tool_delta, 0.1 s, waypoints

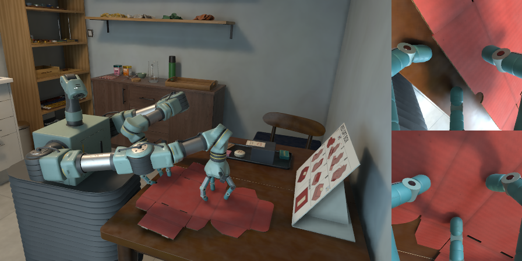R 97 605 957, -1 100 0, -93 -1 36, 70, tips 0 -42 144, 39 24 144, -37 21 144. L -120 597 1059, 52 83 -20, 77 -56 -29, 66, tips 0 41 143, 35 -20 143, -35 -20 143. Base. Camera 620, 1 34 94, 100 -4 0

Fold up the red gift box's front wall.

R503500494501499501507t500496502i502501506m494500505 L500512511501500499501t500500501i501499500m500500500 B500500500
